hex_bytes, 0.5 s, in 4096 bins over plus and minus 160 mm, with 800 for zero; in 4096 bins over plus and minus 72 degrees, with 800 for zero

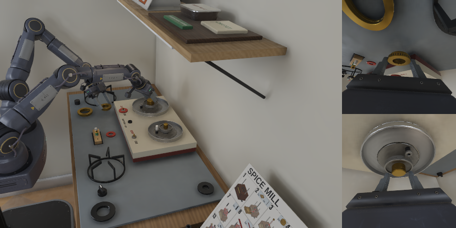R -81 689 1374, 39 81 44, -76 1 65, 53. L -336 755 1396, 51 81 -30, 50 0 86, 63. Base. Camera 827, 2 50 87, 100 -4 0

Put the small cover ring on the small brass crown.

8494C45E88757EF8AB4A12BF77C7687E07F87D87B8800800800
